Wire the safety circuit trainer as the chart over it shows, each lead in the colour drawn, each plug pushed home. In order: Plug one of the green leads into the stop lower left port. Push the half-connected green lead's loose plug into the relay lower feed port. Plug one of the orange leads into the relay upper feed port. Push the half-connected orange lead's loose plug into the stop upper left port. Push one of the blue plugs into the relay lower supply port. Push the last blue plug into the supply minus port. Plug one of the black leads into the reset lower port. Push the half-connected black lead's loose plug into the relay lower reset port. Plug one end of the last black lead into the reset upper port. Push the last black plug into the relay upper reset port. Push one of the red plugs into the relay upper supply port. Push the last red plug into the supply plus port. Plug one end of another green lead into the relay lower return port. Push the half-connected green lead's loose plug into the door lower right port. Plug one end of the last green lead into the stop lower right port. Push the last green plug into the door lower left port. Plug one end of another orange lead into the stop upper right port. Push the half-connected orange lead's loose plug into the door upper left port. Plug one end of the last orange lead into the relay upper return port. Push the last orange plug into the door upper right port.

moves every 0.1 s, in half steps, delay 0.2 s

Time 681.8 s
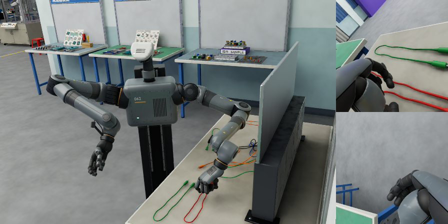C523 R407678531505524403445582517037t517520624i526573624m506574625r487540567e356604607 L529719535500600500590500543014t518475608i526433609m506457574r487460567e585662625

hold
L500498500
L500496500
hold
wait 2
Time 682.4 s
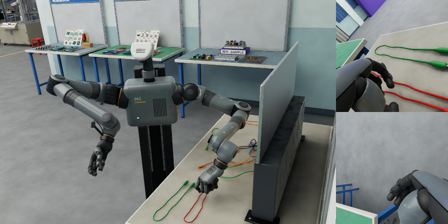C523 R407678531505524403445582517037t517520624i526573624m506574625r487540567e356604607 L529718535500600500590500543014t518475608i526433609m506457574r487460567e585662625

L499526518t500496500i500504500e504500512
L499548534500502500500e506504521
L500554528i500504500e502510516
L500542513t500500499i500501499
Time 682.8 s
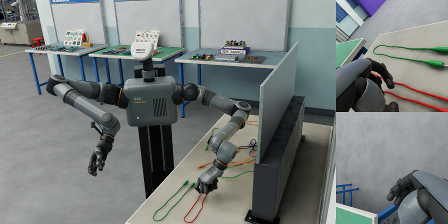C523 R407678531505524403445582517037t517520624i526573624m506574625r487540567e356604607 L529720536500600500590500543013t518475608i526433609m506457574r487460567e585661626

L500524503t500497498i500504498m500500499r500500498
L501512502t499499500i500500501m500500501r500499500
Lt500499500i500502500m500499500
Lt500496499i499505499m500500497r500500498
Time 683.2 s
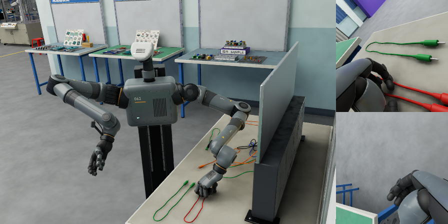C523 R407678532505524403445582517037t517520624i526573624m506574625r487540567e356604607 L529728540500600499590501543007t518470607i525438608m506456574r487460566e586663628

Lt501494498i500508497r500500497
Lt501494498m500500497
L504506502t500495499i499507498m500500497r500500497
L504496502t500496499m500500497r500500497
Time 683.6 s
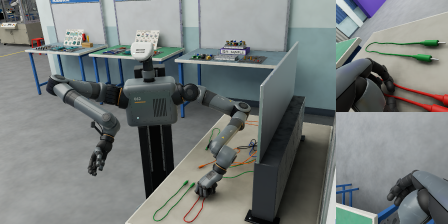C523 R407678532505524403445582517037t517520624i526573624m506574625r487540567e356604607 L528728540499600499590501543000t518466605i525443606m506456572r487459564e586663628

L504486502502502499500t500496499i500504499m500500497
L500476500502514499500t500496499i499504499m500500497r500500497
L494470499500528500500t500496500i499504500m500500497
L492476499500542500500t499502503i500497504m500500507r500500506
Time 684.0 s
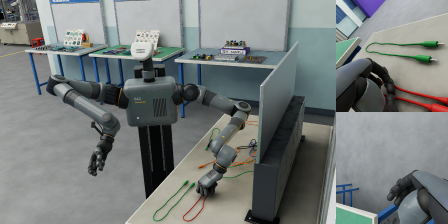C523 R407678532505524403445582517037t517520624i526573624m506574625r487540567e356604607 L529726540500600500591500541000t518461604i524448605m506456568r487459561e586663628

L490486497500550500500t500499503i500501503
L489492499503556500500t500498502i500501502
L492496499503546500500t500496501
Lt500498499i500502499
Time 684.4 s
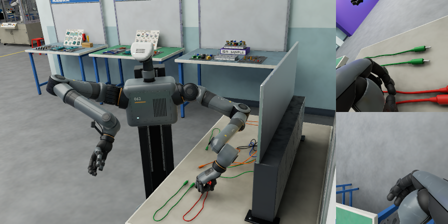C523 R407678532505524403445582517037t517520624i526573624m506574625r487540567e356604607 L527722540500600500599500510000t517461607i524448608m506456574r487460565e584663622

L498500501500506500500t501498498i500503498m500500498r500500498
Lt501498498m500500497r500500497
Li500503499m500500497
Lm500500497r500500497
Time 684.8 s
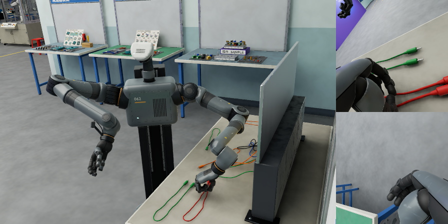C523 R407678531505524403445582517037t517520624i526573624m506574625r487540567e356604607 L526722540500600500600500494000t517460607i524449609m506456573r487459565e581664617

Li500501499
Lt500505502i501494500m500501500r500500501
Lt500515501i502483501m500500503r500500503
Lt500518500i502478501m500500505r500500505
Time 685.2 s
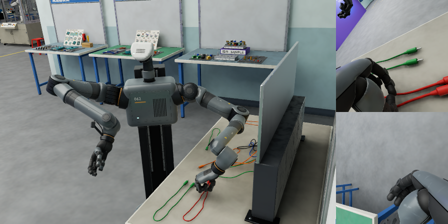C523 R407678531505524403445582517037t517520624i526573624m506574625r487540567e356604607 L526722540500600500600500494000t517460607i524449609m506456570r487459562e581664617

Lt500516500
Lt500510501
Lt500505500
hold
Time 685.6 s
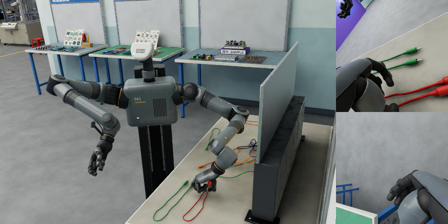C523 R407678532505524403445582517037t517520624i526573624m506574625r487540567e356604607 L526722540500600500600500494018t517477608i526428610m506456574r487459566e581664617

L502494499500496500500t500500499
L503476495500484500500
L506462488500468500500
L511466481500450500500
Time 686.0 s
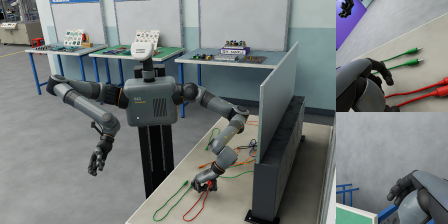C523 R407678531505524403445582517037t517520624i526573624m506574625r487540567e356604607 L526721540500600500600500497024t517481608i526426610m506456575r487459567e581664617

L512484480500442500500
L510508484500450500500
L507522487497464500500
L502518493497482500500
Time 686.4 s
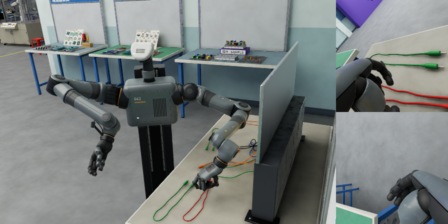C523 R407678532506524403445582517037t517520624i526573624m506574625r487540567e356604607 L528716536500600501595500532023t517481608i526426609m506456575r487459567e584661622

hold
L500502500500500500500
hold
hold
hold
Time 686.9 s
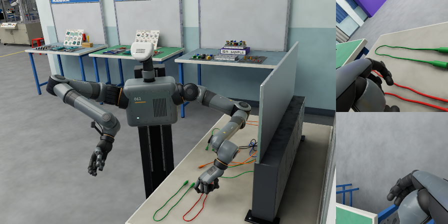C523 R407678532505524403445582517037t517520624i526573624m506574625r487540567e356604607 L529719535500600500590500543023t517481608i526426609m506456575r487459567e585661624

L501506507t500499500i500502500
L501512514t500493500i499507500
L502518519t500490500i499509500
L502520519t500497499i500502498m500500499r500500499
L502524519t500503500i500502500m500500499r500501500
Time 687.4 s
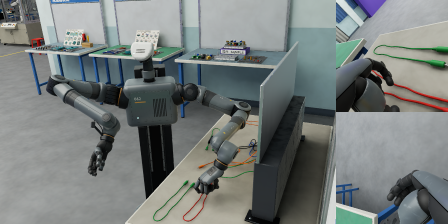C523 R407678531505524403445582517037t517520624i526573624m506574625r487540567e356604607 L529720536500600500590500543021t517480608i526428610m506456575r487459567e585662626

L501526517t500501500i500504500m500500501
L500530510t500499500i500504500m500500501
L500530503t500496500i500503500
L500520500t500495500
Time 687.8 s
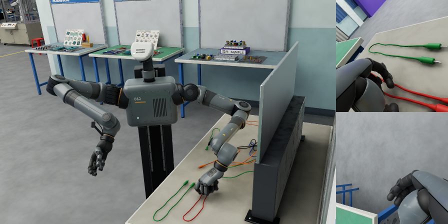C523 R407678532505524403445582517037t517520624i526573624m506574625r487540567e356604607 L530725540500600500590500543015t517477608i526434609m506456575r487460567e586662629

Li500500501
Lt500501500
Lt500498499i499504499m500500498r500499498
Lt501494498i500507498m500500497r500500497
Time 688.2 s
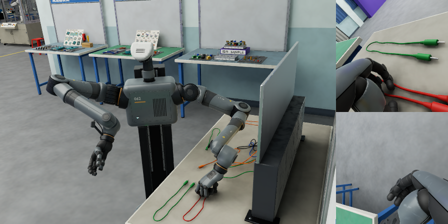C523 R407678532505524403445582517037t517520624i526573624m506574625r487540567e356604607 L529728540499600499590501543008t517472607i525437608m506456575r487460567e586664629

L502510503t501495498m500500497r500500497
Lt501493498i500507498m500500497r500500497
Lt500495499i499506499m500500497r500500497
Lt500495499m500500497r500500497
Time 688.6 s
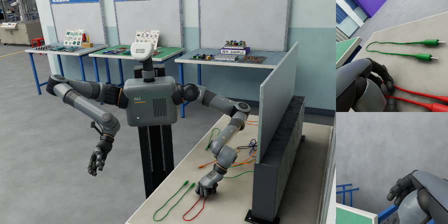C523 R407678532505524403445582517037t517520624i526573624m506574625r487540567e356604607 L529728540499600499590501543001t518467605i525442606m506456573r487460564e586664629

L504504502t500496499i500504499m500500497r500500497
L504492502t500496499i500504499m500500497r500500497
L503482500502506499500t500496499i500505499m500500497
L497472500502518499500t500495499m500500497r500499498
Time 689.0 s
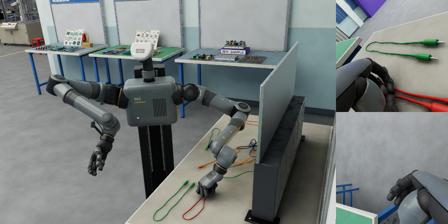C523 R407678532505524403445582517037t517520624i526573624m506574625r487540567e356604607 L529728540499600499590501543000t518462604i525447605m506456569r487460561e586664629

L494472499500532500500i499505499m500500497
L492480499500544500500t500494498i499506498
L489488499500552500500t500493498m500499498r500499499
L489494499500556500500i499506497
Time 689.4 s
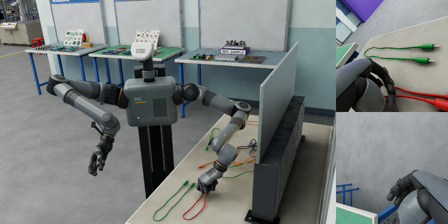C523 R407678532506524403445582517037t517520624i526573624m506574625r487540567e356604607 L529723540500600500595500531000t518462606i524448607m506456565r487459558e585663626

L489496499502556499500t501492497i500506497r500499499e473506450
L489496499502556499500r500499499e470502447
L489498499500556500500i499507497e469502448
L489502499500556500500t501492496
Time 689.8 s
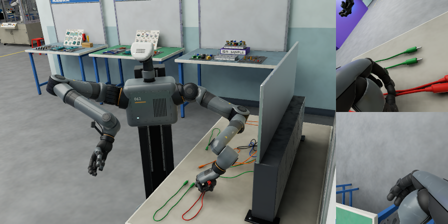C523 R407678531505524403445582517037t517520624i526573624m506574625r487540567e356604607 L527722540500600500600500492000t518461607i524450607m506455563r487458557e580665617

L489504499502556499500
L489504499502556499500t502492497i500507496
L489508499502552499500
L493508501500534500500
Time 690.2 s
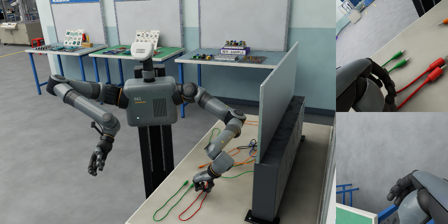C523 R407678532505524403445582517037t517520624i526573624m506574625r487540567e356604607 L524722540500600500588500452000t516460606i524451608m506455563r486457556e573665607

hold
hold
hold
L500500500500500500500t501498499i500502499m500499498r500499498
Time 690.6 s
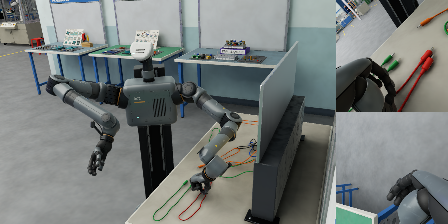C523 R407678531505524403445582517037t517520624i526573624m506574625r487540567e356604607 L523724540500600500572500431000t516459607i524451608m506455563r486457556e568666602

Lt501500500i500499500m500500501r500500501
Lm500501503r500501503
Lt501500499i500499499m500501504
Lt500507501i501492501m500501505r500502504
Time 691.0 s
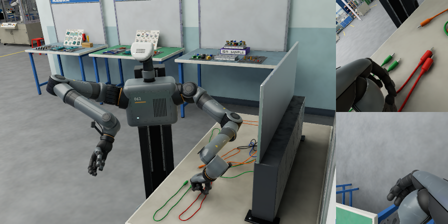C523 R407678532505524403445582517037t517520624i526573624m506574625r487540567e356604607 L523724540500600500572500431000t516460607i524451608m506454562r486457555e568666601

Lt501514501i502481501m500501507r500502506
Lt500520501i502478501m500501508r500502507
Lt500516500m500500506r500500506
Lr500500503
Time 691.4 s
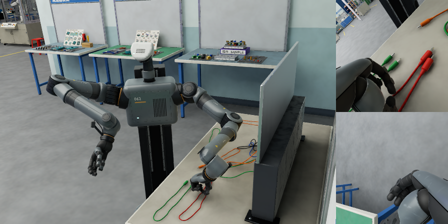C523 R407678532505524403445582517037t517520624i526573624m506574625r487540567e356604607 L523724540500600500572500431001t517466608i525441609m506456569r487459561e568666601

hold
hold
L500494500t501500500
L500480500
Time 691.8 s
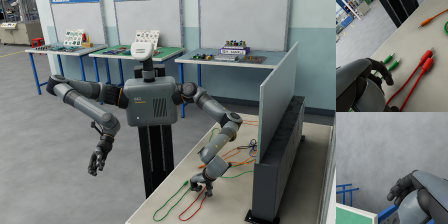C523 R407678532505524403445582517037t517520624i526573624m506574625r487540567e356604607 L523724540500600500572500431024t517482608i526426609m506456575r487460567e568666602

L500466500500496500500
L503456500500484500500
L506456501500470500500
L513470500500450500500
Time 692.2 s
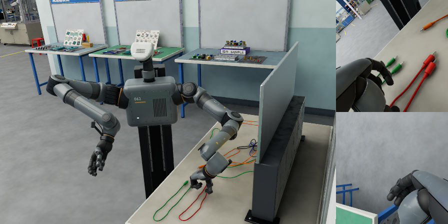C523 R407678531505524403445582517037t517520624i526573624m506574625r487540567e356604607 L523720540500600500573500432024t517482608i526426609m506456575r487460567e569665602

L516490500500434500500
L516510500501428502500
L516522500501432502500
L513526500498444501500e529496549
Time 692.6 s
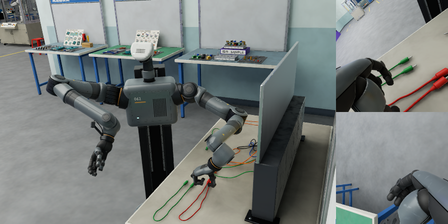C523 R407678531506524403445582517037t517520624i526573624m506574625r487540567e356604607 L525714540501600500594499467024t517482608i526426609m506456575r487460567e576663609

L507522499497460500500
L503514500500480500500
hold
L500500500
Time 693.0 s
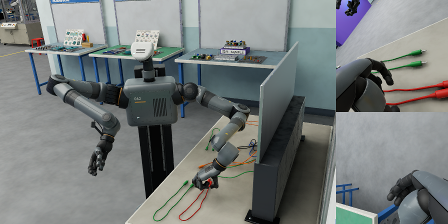C523 R407678532506524403445582517037t517520624i526573624m506574625r487540567e356604607 L528718540500600500600500503024t517482608i526426609m506456575r487460567e582662619

hold
L501500502t500496500i500504500
L502506506t500490500i499510500
L505510509t500488500i499512500
L506514511i500506500
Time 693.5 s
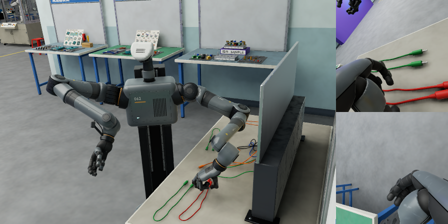C523 R407678532505524403445582517037t517520624i526573624m506574625r487540567e356604607 L528718540500600500600500504023t517481608i526426609m506456575r487460567e582662619

L506516513t500498500i500501499
L506516513t500505499i500503498m500500499r500500499
L506516513t500505500i500503500m500499500r500499500
L504520512t500499500m500500501r500500501
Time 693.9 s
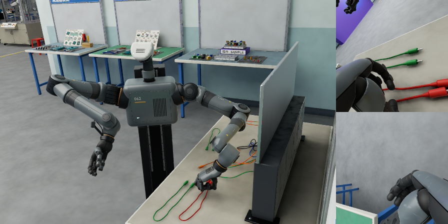C523 R407678531505524403445582517037t517520624i526573624m506574625r487540567e356604607 L529721542500600500600500504007t518470608i525436609m506456575r487460567e583663621

L503524508m500500501r500500501
L501528504t500496500
L501526502t500499499i500502499m500500499r500500499
L500514500t500501500i500500499
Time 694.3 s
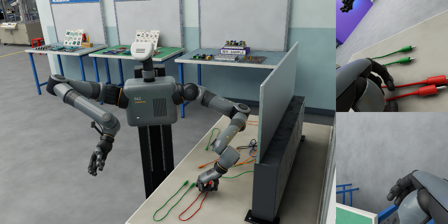C523 R407678532505524403445582517037t517520624i526573624m506574625r487540567e356604607 L530726544500600500600500504007t517472608i525439609m506456575r487460567e584664623

L503510500499500498500t500501500i500501500
L503510500t500498500i500502500m500500499r500500499
Lt500495499i499504499m500500497r500500497
Lt501493498i500507498
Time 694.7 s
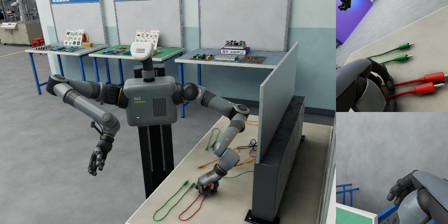C523 R407678532505524403445582517037t517520624i526573624m506574625r487540567e356604607 L529728544500600500600500504006t518471607i525440608m506456575r487460566e583665623

Lt501493498i500507498m500500497r500500497
L503506500t501494498i500506498m500500497r500500497
L504498499500502500500t500495499i500504499m500500497
L506490495500506500500t500496499i500504500m500500497r500500497
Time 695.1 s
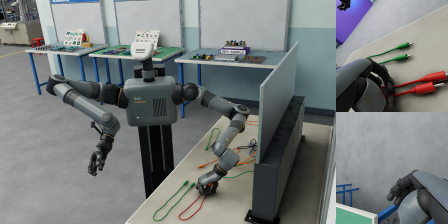C523 R407678532505524403445582517037t517520624i526573624m506574625r487540567e356604607 L529728544500600500600500504000t518465605i525445606m506456572r487460564e583665624

L510488487500516500500t500495499i500505499m500500497
L512488480500526500500t500494498i500505498m500500497r500499497
L513492474500536500500i500506498m500500497
L518496471500540500500t500493497m500500497r500499498
